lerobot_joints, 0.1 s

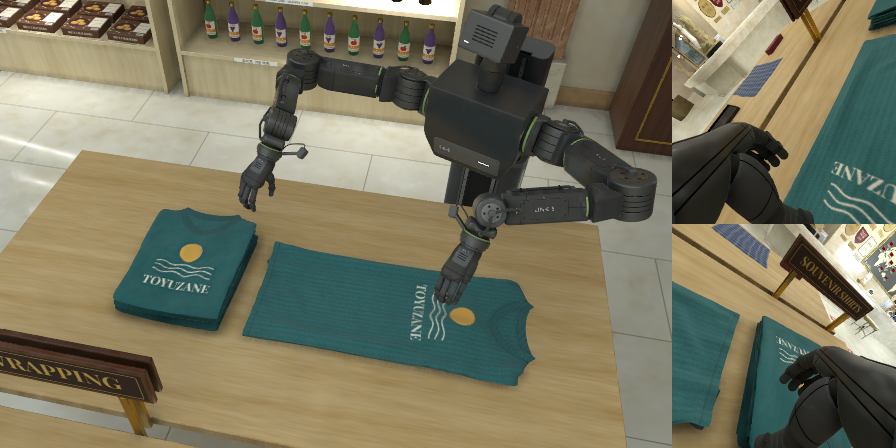R joints 106 70 -100 101 73 -65 40, 563 -360 972, 0 0 -100, 100 -8 0, 56, tips 13 5 104, 17 74 105, 3 74 105, -11 74 102, -23 76 91. L joints 116 47 -113 111 72 -62 65, 548 163 972, -1 0 -100, -100 8 1, 56, tips 13 -5 104, 18 -74 105, 3 -74 105, -10 -75 102, -23 -75 92. Torso joints 635. Base. Camera 1423 428 2055, -59 -38 -71, -56 83 1
{"right_j1.pos": 105.6, "right_j2.pos": 69.9, "right_j3.pos": -99.5, "right_j4.pos": 101.3, "right_j5.pos": 73.0, "right_j6.pos": -64.5, "right_j7.pos": 40.4, "right_grip.pos": 70, "right_thumb_x.pos": 12.7, "right_thumb_y.pos": 4.9, "right_thumb_z.pos": 104.1, "right_index_x.pos": 17.5, "right_index_y.pos": 73.7, "right_index_z.pos": 105.3, "right_middle_x.pos": 3.2, "right_middle_y.pos": 73.9, "right_middle_z.pos": 105.2, "right_ring_x.pos": -10.9, "right_ring_y.pos": 74.1, "right_ring_z.pos": 102.3, "right_little_x.pos": -23.3, "right_little_y.pos": 76.4, "right_little_z.pos": 91.3, "left_j1.pos": 116.5, "left_j2.pos": 47.4, "left_j3.pos": -112.8, "left_j4.pos": 111.2, "left_j5.pos": 72.3, "left_j6.pos": -62.1, "left_j7.pos": 65.3, "left_grip.pos": 70, "left_thumb_x.pos": 12.7, "left_thumb_y.pos": -5.0, "left_thumb_z.pos": 104.2, "left_index_x.pos": 17.7, "left_index_y.pos": -74.0, "left_index_z.pos": 105.2, "left_middle_x.pos": 3.3, "left_middle_y.pos": -74.1, "left_middle_z.pos": 105.1, "left_ring_x.pos": -10.4, "left_ring_y.pos": -74.6, "left_ring_z.pos": 101.9, "left_little_x.pos": -23.0, "left_little_y.pos": -75.4, "left_little_z.pos": 91.6, "t1.pos": 635.4, "forward.pos": 0.0, "left.pos": 0.0, "turn_left.pos": 0.0}

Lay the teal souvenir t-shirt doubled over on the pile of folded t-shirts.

{"right_j1.pos": 104.8, "right_j2.pos": 67.3, "right_j3.pos": -99.9, "right_j4.pos": 108.2, "right_j5.pos": 66.2, "right_j6.pos": -69.8, "right_j7.pos": 57.0, "right_grip.pos": 70, "right_thumb_x.pos": 12.8, "right_thumb_y.pos": 4.7, "right_thumb_z.pos": 104.1, "right_index_x.pos": 17.4, "right_index_y.pos": 73.6, "right_index_z.pos": 105.3, "right_middle_x.pos": 3.2, "right_middle_y.pos": 73.8, "right_middle_z.pos": 105.2, "right_ring_x.pos": -10.8, "right_ring_y.pos": 74.3, "right_ring_z.pos": 102.3, "right_little_x.pos": -23.2, "right_little_y.pos": 76.4, "right_little_z.pos": 91.5, "left_j1.pos": 113.9, "left_j2.pos": 45.8, "left_j3.pos": -112.4, "left_j4.pos": 108.0, "left_j5.pos": 73.0, "left_j6.pos": -57.5, "left_j7.pos": 58.1, "left_grip.pos": 70, "left_thumb_x.pos": 12.7, "left_thumb_y.pos": -5.0, "left_thumb_z.pos": 104.2, "left_index_x.pos": 17.6, "left_index_y.pos": -74.4, "left_index_z.pos": 105.2, "left_middle_x.pos": 3.4, "left_middle_y.pos": -73.6, "left_middle_z.pos": 105.1, "left_ring_x.pos": -10.4, "left_ring_y.pos": -74.8, "left_ring_z.pos": 101.9, "left_little_x.pos": -23.0, "left_little_y.pos": -75.9, "left_little_z.pos": 91.7, "t1.pos": 635.4, "forward.pos": -0.2, "left.pos": -0.2, "turn_left.pos": 0.0}
